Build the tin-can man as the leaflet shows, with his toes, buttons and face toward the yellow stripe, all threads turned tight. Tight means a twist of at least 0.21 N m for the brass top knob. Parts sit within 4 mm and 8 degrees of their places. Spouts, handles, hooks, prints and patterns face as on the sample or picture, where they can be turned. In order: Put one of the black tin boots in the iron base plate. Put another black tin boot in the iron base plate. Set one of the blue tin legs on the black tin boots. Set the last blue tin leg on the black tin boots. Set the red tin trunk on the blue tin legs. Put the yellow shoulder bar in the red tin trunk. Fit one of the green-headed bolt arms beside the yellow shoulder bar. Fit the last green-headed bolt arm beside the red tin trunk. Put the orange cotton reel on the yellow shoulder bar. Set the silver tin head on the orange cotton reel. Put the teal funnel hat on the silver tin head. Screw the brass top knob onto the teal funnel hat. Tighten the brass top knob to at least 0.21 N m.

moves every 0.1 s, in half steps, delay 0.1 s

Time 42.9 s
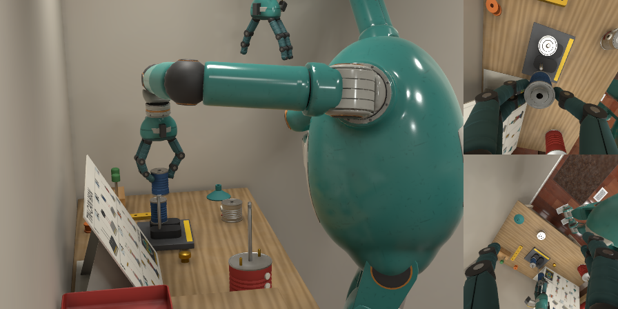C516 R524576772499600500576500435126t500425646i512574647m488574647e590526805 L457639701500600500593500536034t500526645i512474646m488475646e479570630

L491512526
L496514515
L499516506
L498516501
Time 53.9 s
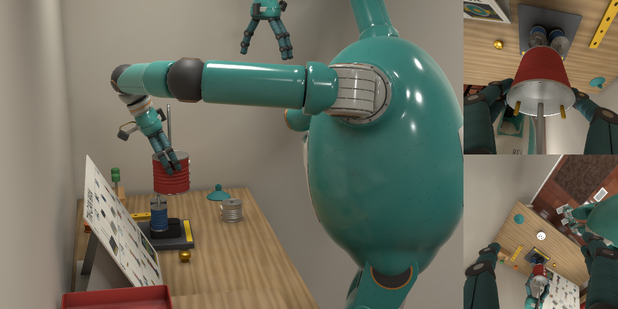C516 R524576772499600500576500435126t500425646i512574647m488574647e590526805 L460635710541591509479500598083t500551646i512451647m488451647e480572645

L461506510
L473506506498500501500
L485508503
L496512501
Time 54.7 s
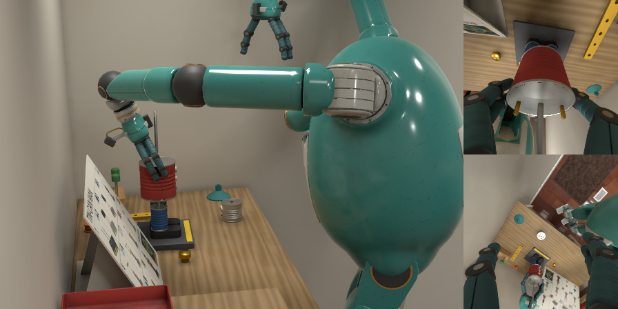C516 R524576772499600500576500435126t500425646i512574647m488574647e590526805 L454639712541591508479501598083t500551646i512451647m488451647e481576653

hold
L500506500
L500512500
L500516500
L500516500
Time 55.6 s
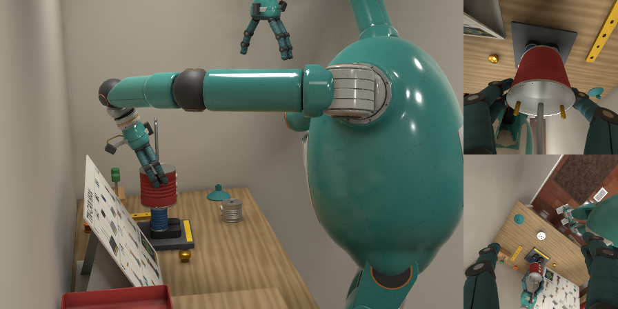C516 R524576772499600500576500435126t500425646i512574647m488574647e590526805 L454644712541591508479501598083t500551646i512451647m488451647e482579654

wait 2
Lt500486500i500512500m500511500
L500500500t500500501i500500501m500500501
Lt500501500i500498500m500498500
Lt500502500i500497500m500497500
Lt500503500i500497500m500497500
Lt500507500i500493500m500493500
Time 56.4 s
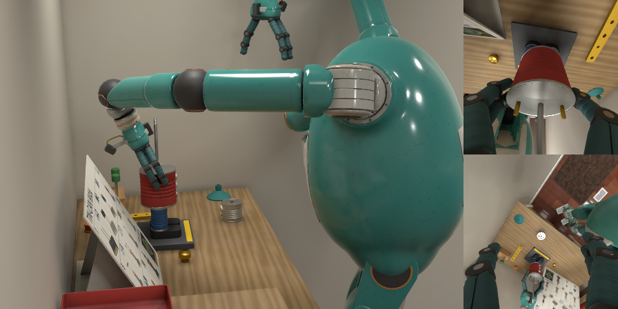C516 R524576772500600500576500435126t500425646i512574647m488574647e590526805 L454644712541591508479501598089t500554646i512448647m488448647e481579654

Lm500493500
hold
hold
R499508491500496500500 L500486500
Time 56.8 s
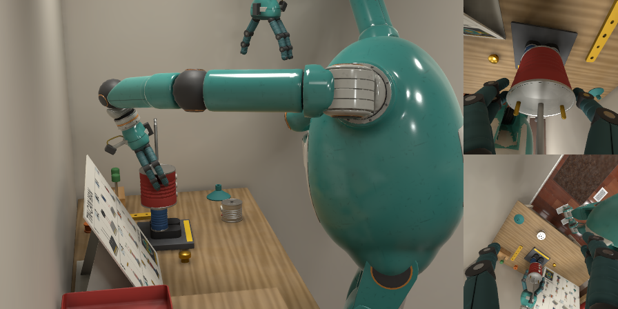C516 R524576772499600500576500435126t500425646i512574647m488574647e590526805 L454644712541591508479501598101t500560646i512442647m488442647e481579654

R495518479500492500500 L500472500
R490534461500484500500 L503452501
R487548446500478500500 L511436498498502504500
R487554439501474497500 L524430493497502514500
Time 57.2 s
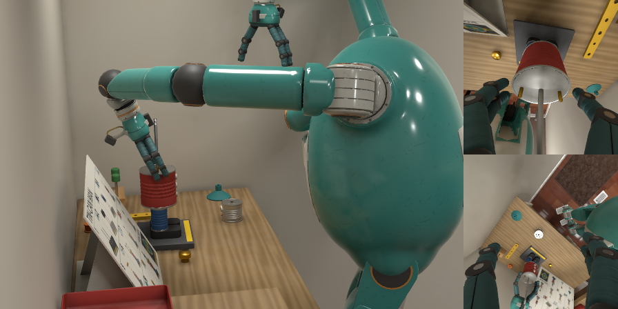C516 R522582764499600500582500443126t500425646i512574647m488574647e586524803 L455634712540591507480501598101t500561646i512442647m488442647e481573651

R487552441501476497500 L542430491497504521500
R489536456500482500500 L558432485496506529500e504414432
R494524473498488501500 L571430483495506535500
R498512487498494501500 L574434484494506533500
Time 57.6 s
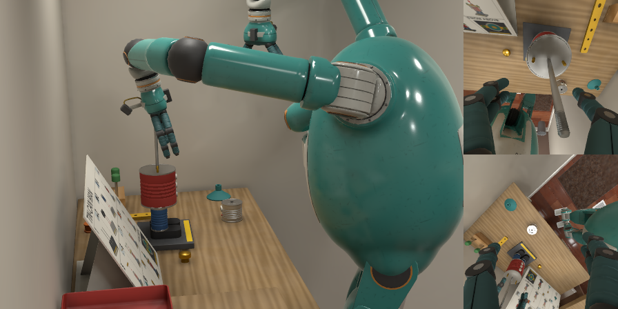C516 R520590755501600501589500455126t500425646i512574647m488574647e580521798 L464621709522597504482500598101t500561646i512442647m488442647e481560640

L566442484495506528500
L550458488496506522500
L532472493497504514500
L515486497497502507500
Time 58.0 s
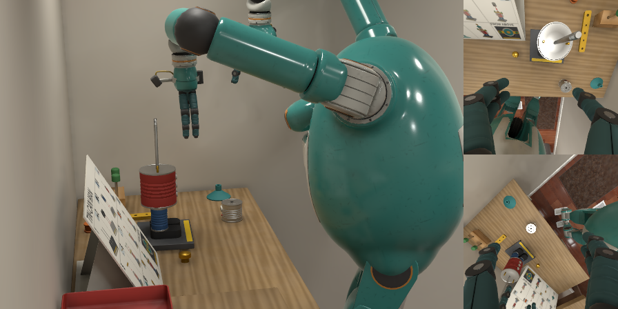C516 R520591754500600500590500456126t500425646i512574647m488574647e578521797 L476610706502600500486500599102t500561646i512442647m488442647e485545632

L504494499499500503500
hold
hold
L500500500 B500500498
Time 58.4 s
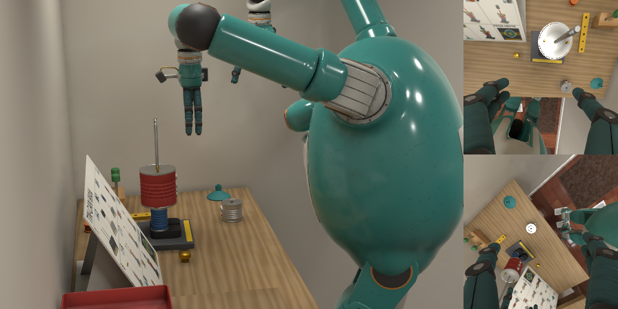C516 R520591754500600500590500456126t500425646i512574647m488574647e579521798 L477609706500600500486500599102t500561646i512442647m488442647e486543632

B502499489
B506497474
B510495459
B512494446
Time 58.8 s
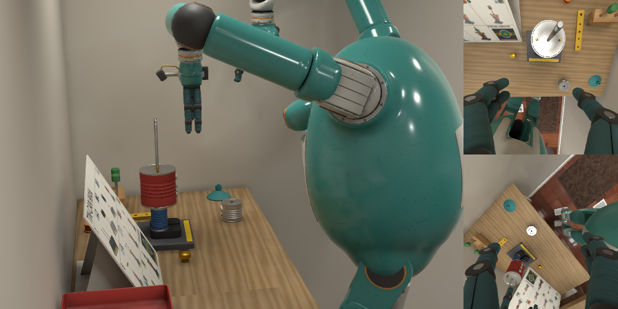C516 R523591760500600500587500450126t500425646i512574647m488574647e584521799 L477609714500600500494500600102t500561646i512442647m488442647e480543640

B514492436
B515492431
B515492429
B514492433
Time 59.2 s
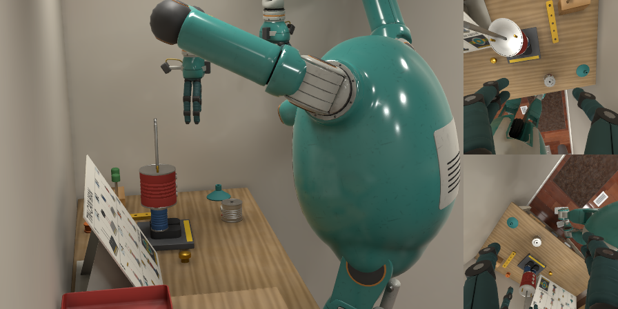C516 R532591774500600500577500436126t500425646i512574647m488574647e597521801 L478609737500600500511500599102t500561646i512442647m488442647e470543660

B513492440
B511494450
B508496464
B505498480
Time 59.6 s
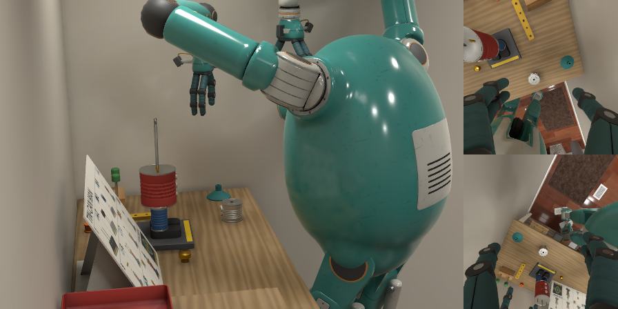C516 R543591786500600500565500424126t500425646i512574647m488574647e613521801 L484609759500600500528500596102t500561646i512442647m488442647e463543685

hold
hold
hold
hold
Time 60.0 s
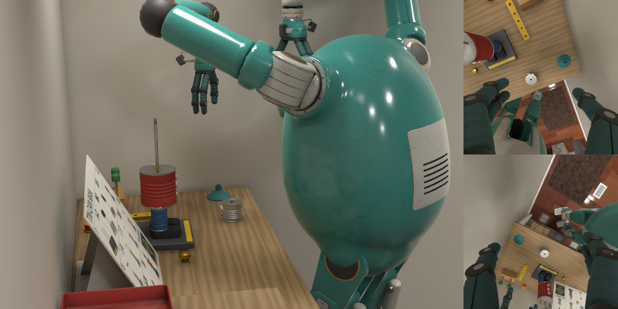C516 R544591786500600500563500422126t500425646i512574647m488574647e616521801 L485609761500600500530500595102t500561646i512442647m488442647e461543690

hold
Li500499500
Lt500502500i500497500m500497500
Lt500506500i500493500m500493500
Lt500508501i500489500m500489500
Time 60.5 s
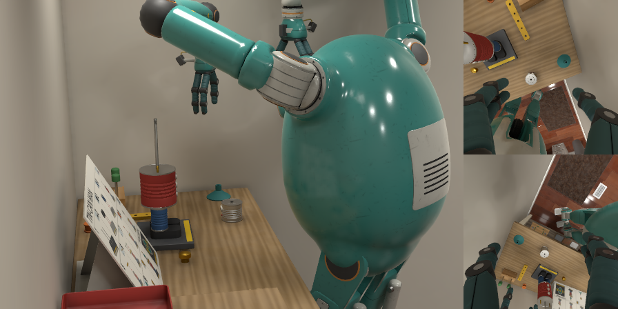C516 R544591787500600500563500422126t500425646i512574647m488574647e616521801 L485609761500600500530500595104t500561646i512440647m488440647e461543690

Lt500512500i500487500m500490500
Lm500491500
Lt500506499
Li500499500m500497500
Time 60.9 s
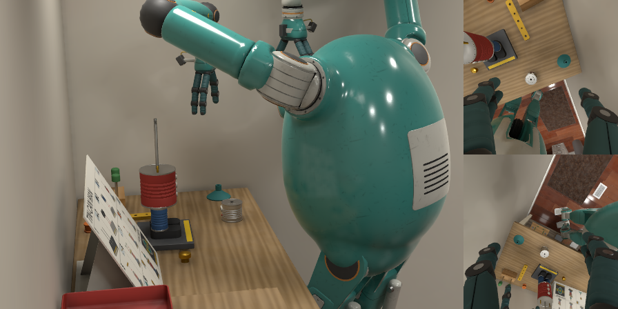C516 R544591787500600500563500422126t500425646i512574647m488574647e616521801 L485609761500600500530500595126t500574646i512426647m488427647e461543690

hold
hold
B503503491
B508508474
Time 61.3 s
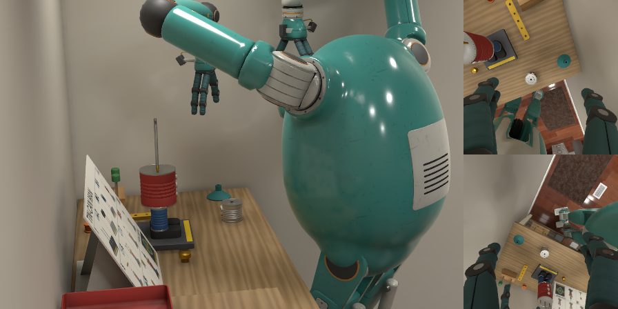C516 R544591787500600500563500422126t500425646i512574647m488574647e616521801 L485609761500600500530500595126t500575645i512426647m488426647e461543690

B513513457
B516516449
B516515451
B512511464
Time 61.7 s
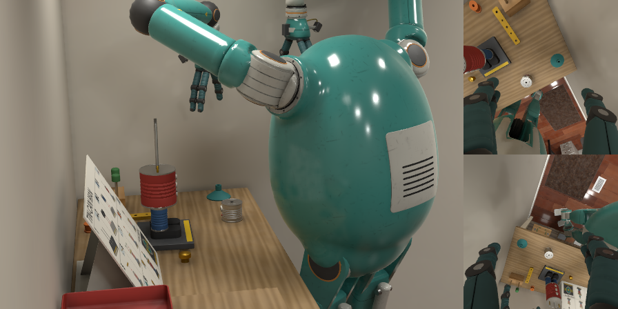C516 R547591789500600500552500415126t500425646i512574647m488574647e620521795 L485609771500600500542500591126t500575645i512426647m488426647e454543702

B505505483
hold
hold
hold
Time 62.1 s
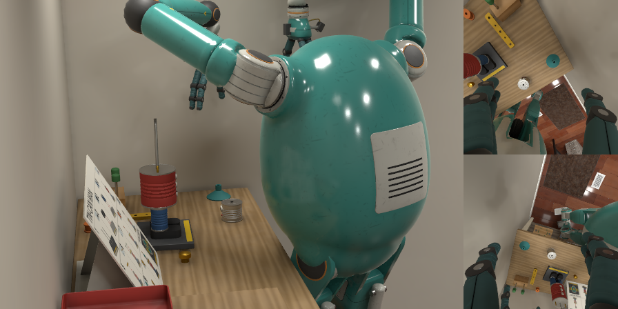C516 R549591790500600500548500412126t500425646i512574647m488574647e622521792 L486609775500600500546500589126t500575645i512426647m488426647e450543710

hold
hold
hold
hold
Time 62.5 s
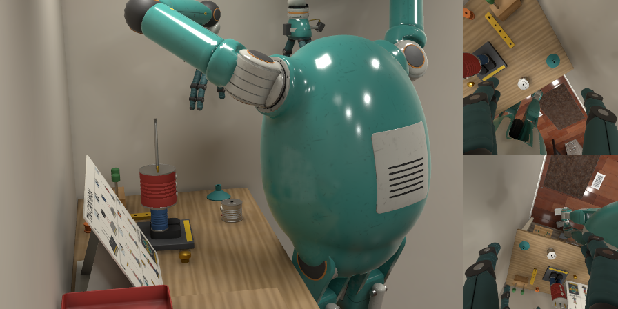C516 R548591790500600500548500412126t500425646i512574647m488574647e622521792 L486609775500600500546500589126t500575645i512426647m488426647e450543710

L496508498500508500500t500496500i500504500m500504500
L489518495500518500500t500488500i500512500m500512500
L480532489500532500500t500488500
L473542485500544500500t500490500i500510499m500510499
